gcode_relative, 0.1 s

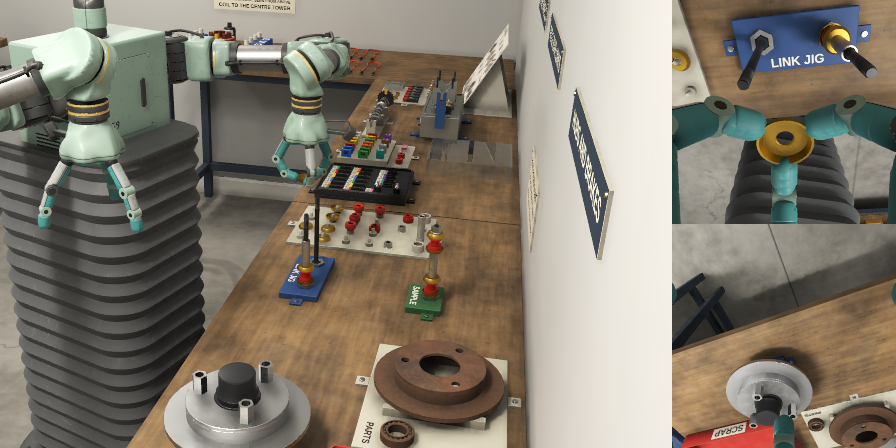R 383 -369 284, 1 0 -100, 55 84 0, 142, tips 0 -82 147, 71 41 147, -71 41 147. L 480 96 204, 0 0 -100, 66 -75 0, 28, tips 0 23 132, 19 -10 131, -19 -11 131. Base. Camera 1246 -1190 776, -43 81 -40, 87 49 3

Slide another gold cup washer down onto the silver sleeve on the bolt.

T2 G91 G1 X8.3 Y-13.2 Z-0.6 A0.0 B0.0 C0.0 S13.6
T2 M100 (thumb) 0.0 -1.4 -1.4
T2 M100 (index) -2.5 1.3 -1.5
T2 M100 (middle) 1.6 1.1 -1.5
